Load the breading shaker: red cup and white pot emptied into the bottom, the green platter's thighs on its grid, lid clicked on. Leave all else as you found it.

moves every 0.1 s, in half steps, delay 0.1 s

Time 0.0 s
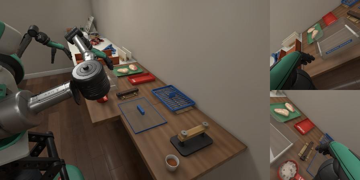C532 R447581438500600499582501557096t515488623i521606624m504606625r487607622l472604602e464549347 L373586488499600500418500443096t515512623i521394624m504394625r487393622l472396602e292596464

hold
R505504491505502502500
R512510477511502506500
R530524453524506516500
R548538428536508524500 L501498497
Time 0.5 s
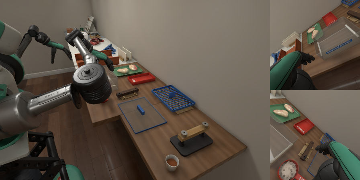C532 R450584434495600508583500556096t515488623i521606624m504606625r487607622l472604602e467553339 L373586488499600500418500443096t515512623i521394624m504394625r487393622l472396602e292596464

R559550408544510527500
R561554398547512528500
R559556397543510525500
R559556399535508520500
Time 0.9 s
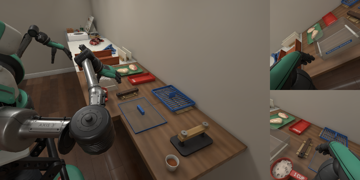C532 R461594416478590539587500549096t515488623i521606624m504606625r487607622l472604602e469568303 L373586488499600500418500443096t515512623i521394624m504394625r487393622l472396602e292596464

R560556401525506513500
R560554405520506511500
R549544421515504509500
R535530444509502507500
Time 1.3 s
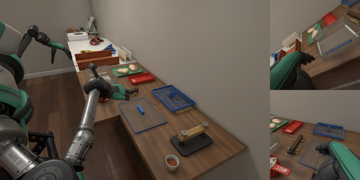C532 R472604398473580553589500546096t515488623i521606624m504606625r487607622l472604602e456571276 L373586488499600500418500443096t515512623i521394624m504394625r487393622l472396602e292596464

R520518470505502502500
R508508488
hold
hold
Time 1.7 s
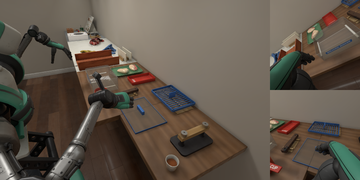C532 R474606394472579555589500545096t515488623i521606624m504606625r487607622l472604602e453570272 L373586488499600500418500443096t515512623i521394624m504394625r487393622l472396602e292596464

hold
B500504501
B500513505
B500526510
B500538515
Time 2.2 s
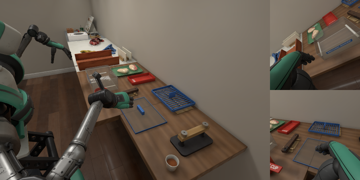C532 R473606397472578555589500546096t515488623i521606624m504606625r487607622l472604602e451570277 L371586490499600501418500442096t515512623i521394624m504394625r487393622l472396602e288596467

B499547518
B499552520
B499552520
B499547518
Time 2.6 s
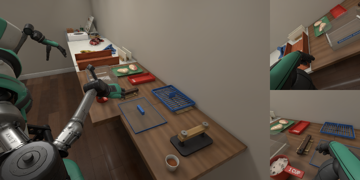C532 R459606419469579553586500550096t515488623i521606624m504606625r487607622l472604602e444570298 L352586507499600500421500438096t515512623i521394624m504394625r487393622l472396602e271596479

B499538515
B500526511
B500513506
hold
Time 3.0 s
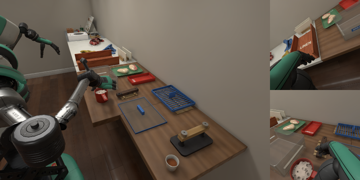C532 R448606435468579552584500554096t515488623i521606624m504606625r487607622l472604602e439570311 L337587519500600500424500435096t515512623i521394624m504394625r487393622l472396602e260596486

hold
hold
hold
hold
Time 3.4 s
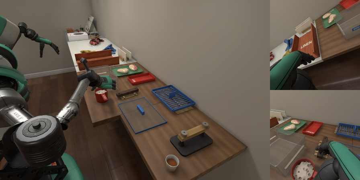C532 R449606434467579552584500554096t515488623i521606624m504606625r487607622l472604602e439570310 L338586517499600501424500435096t515512623i521394624m504394625r487393622l472396602e260596485

hold
hold
hold
hold
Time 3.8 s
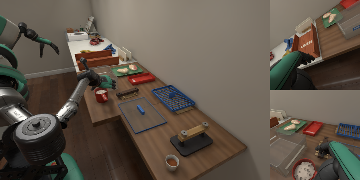C532 R448606435467579552584500554096t515488623i521606624m504606625r487607622l472604602e439570311 L338586518499600500424500435096t515512623i521394624m504394625r487393622l472396602e260596486

hold
R495512509500498500500
R490526517
R483546527500496500500
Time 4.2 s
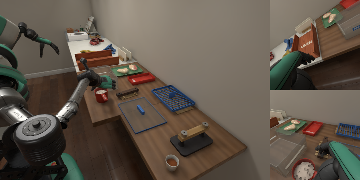C532 R448608436467579552584500554096t515488623i521606624m504606625r487607622l472604602e440571312 L338586518499600500424500435096t515512623i521394624m504394625r487393622l472396602e260596486

R481558532t500502501i500498501m500497500r500497500l500498501
R479560533t500505501i500495501m500495500r500495500l500497502
R481552527t500504501m500495500r500495500
R488536518500500500500t500506500i500494500m500495500r500495500
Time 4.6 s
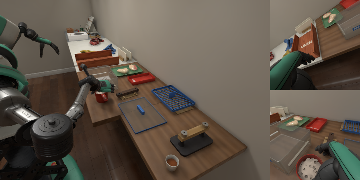C532 R444619442466579551583500556095t515492624i521601625m504602625r488603622l472602604e443577318 L338586518499600500424500435096t515512623i521394624m504394625r487393622l472396602e260596486

R493522509t500506500i500495500m500495500r500495500l500497502
R497508503t500506500i500495500m500495500r500495500l500496502
Rt500506500i500495500m500495500r500495500
R500500500t500506500i500495500m500495500r500495500l500498501
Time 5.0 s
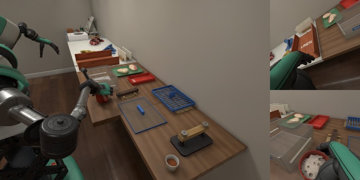C532 R442623444466579551583500556082t515499624i521595625m504596625r488596622l472598606e444578320 L338586518499600500424500435096t515512623i521394624m504394625r487393622l472396602e260596486

Rt500506500i500495500m500495500r500495500l500498501
Rt500501500i500501500m500495500r500495500l501498501
Ri500501500m500499500r500495500l501497501
Rt500510501i500495501m500499500r500496500l501492503
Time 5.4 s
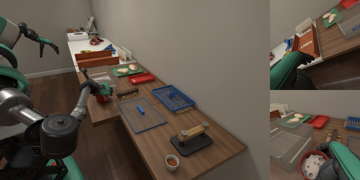C532 R442623444466579551583500556075t515502624i521593625m504592625r488590622l472596607e444578320 L338586518499600500424500435096t515512623i521394624m504394625r487393622l472396602e260596486

Rt500519500i500490501m500497500l500493502
Rt501525499i500487500m500494500r500497500
hold
Rm500493500r500496500
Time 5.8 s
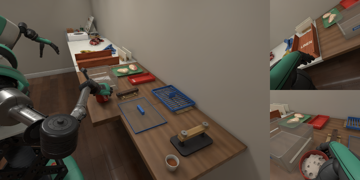C532 R442623444466579551583500556072t516504624i521591625m504592625r488588622l473588609e444578320 L338586518499600500424500435096t515512623i521394624m504394625r487393622l472396602e260596486

R500494500
R499484498t500523499
R500460500
R499432503499502498500
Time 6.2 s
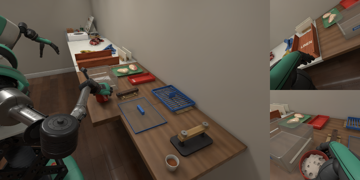C532 R442621444466579551583500555072t515504624i521591625m504591625r487588622l473588609e444577320 L338586518499600500424500435096t515512623i521394624m504394625r487393622l472396602e260596486

R499406507498506494500
R498390510494510492500
R498382516493512490500e522468541
R498384520493514490500
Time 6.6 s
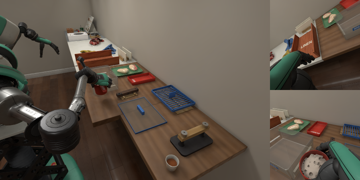C532 R443602445472581551586498551072t515504624i521591625m504591625r487588622l473588609e446573324 L338586518499600500424500435096t515512623i521394624m504394625r487393622l472396602e260596486

R500400535493514488500
R503428558493514488500
R505456585493514488500
R508480605493514490500
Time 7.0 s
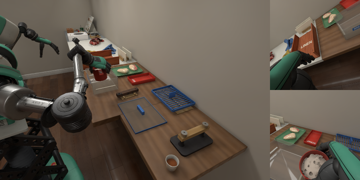C532 R443585454483586549590493543072t515504624i521591625m504591625r487588622l473588609e452568343 L338586518499600500424500435096t515512623i521394624m504394625r487393622l472396602e260595486

R507496614495514489500
R508504612495514489500
R507508593495512489500
R506510565496508491500
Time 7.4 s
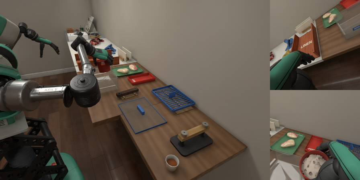C532 R445584476494589546593488535072t515504624i521591625m504591625r487588622l473588609e451565368 L338586518499600500424500435096t515512623i521394624m504394625r487393622l472396602e260595486

R505508537
R504504514501502497500
R501502502
hold
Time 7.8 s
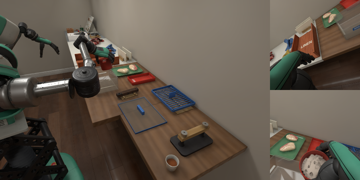C532 R446585483498590545594486532072t515504624i521591625m504591625r487588622l473588609e450565373 L338586518499600500424500435096t515512623i521394624m504394625r487393622l472396602e260595486

hold
hold
hold
R498498501495498493500
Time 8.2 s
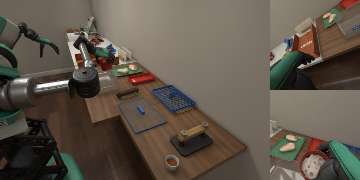C532 R446586483498589545594485532072t515504624i521591625m504591625r487588622l473588609e450565373 L338586518499600500424500435096t515512623i521394624m504394625r487393622l472396602e260596486

R497496503488496488500
R494496507479494476500
R491496510471490467500
R489496511466488460500
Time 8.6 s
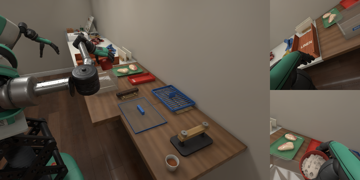C532 R446586483508593536590478537072t515504624i521591625m504591625r487588622l473588609e448561378 L338586518499600500424500435096t515512623i521394624m504394625r487393622l472396602e260596486

R489498511462486457500
R489500511462488457500
R488502512462488457500
R486506513464488456500
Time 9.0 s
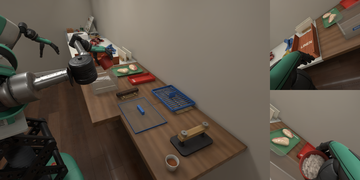C532 R445586485533593513578465552072t515504624i521591625m504591625r487588622l473588609e443554387 L338586518499600500424500435096t515512623i521394624m504394625r487393622l472396602e260595486

R486512513465486458500
R484516513466486460500
R484518513466488460500
R482522514465488458500
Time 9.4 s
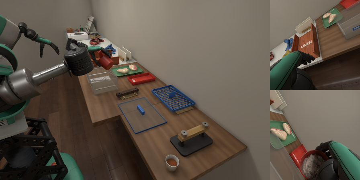C532 R443588487559581496561460568072t516504624i521591625m504591625r487587622l473588609e437551396 L338586518499600500424500435096t515512623i521394624m504394625r487393622l472396602e260595486

R482522514466488460500
R481520512467488462500
R483516511467488464500
R484510509469488463500e473504529
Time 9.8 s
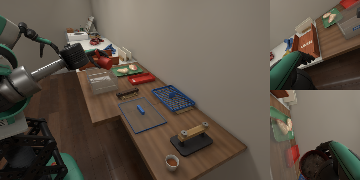C532 R440592489579559485543463582072t516504625i521591625m504591625r487587622l473588609e430549404 L338586518499600500424500435096t515512623i521394624m504394625r487393622l472396602e260595486

R484506509470490465500e481518523
R484506509471490467500e489532520
R486504508471490467500e492534516
R485506506471490467500e495536513
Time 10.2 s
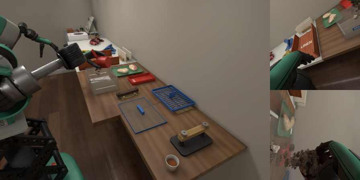C532 R438592491592534481529473592072t516504625i521591625m504591625r487587622l473588609e427554408 L338586518499600500424500435096t515512623i521394624m504394625r487393622l472396602e260596486

R485504506473490466500e492526512
R484506504473490466500
R486506504471490467500
R487510501471488467500
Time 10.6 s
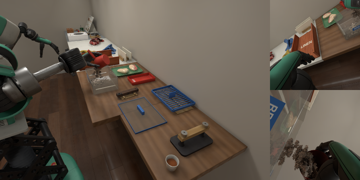C532 R435593492598508484517486598072t516504625i521591625m504591625r487587622l473588609e424556411 L338586518499600500424500435096t515512623i521394624m504394625r487393622l472396602e260596486

R487510501472490469500e479478511
R489510500474490470500
R490508502475492471500
R492508501480492478500
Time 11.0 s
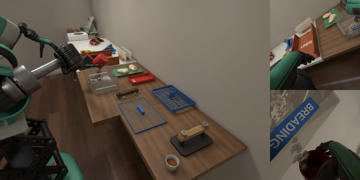C532 R433594493598483492508503600072t516504625i521591625m504591625r487587622l473588609e420553413 L338586518499600500424500435096t515512623i521394624m504394625r487393622l472396602e260596486

R496504500486496487500
R497500499492498492500
hold
hold
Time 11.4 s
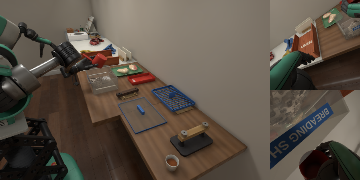C532 R432594493596473497506511599072t516504625i521591625m504591625r487587622l473588609e419552413 L338586518499600500424500435096t515512623i521394624m504394625r487393622l472396602e260596486

hold
hold
R502498499508502508500
R506496498513504516500
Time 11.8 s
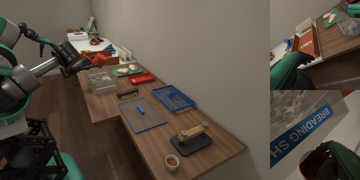C532 R432594493596474497506511599072t516504625i521591625m504591625r487587622l473588609e419552413 L338586518499600500424500435096t515512623i521394624m504394625r487393622l472396602e260596486

R510490498525508529500
R514486498533512538500e525522487
R516484497539514546500e533530482
R519486494543516549500e533528480
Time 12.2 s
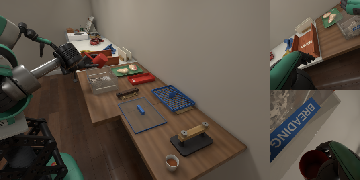C532 R434593493599496487512494599072t516504625i521591625m504591625r487587622l473588609e424556411 L338586518499600500424500435096t515512623i521394624m504394625r487393622l472396602e260596486

R522488491543516549500e530520479
R523490488543516549500e529502475
R522488484544514547500e524480475
R520484481544514547500e522456469
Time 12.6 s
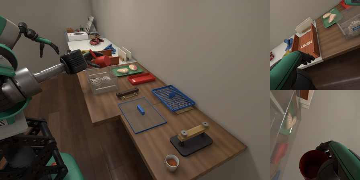C532 R438593491592536481529473592072t516504625i521591625m504591625r487587622l473588609e430556406 L338586518499600500424500435096t515512623i521394624m504394625r487393622l472396602e260596486

R516476465543516549500e526438454
R513470449543516549500e539450438
R511472428543516549500e553464419
R510480415543514549500e560488405
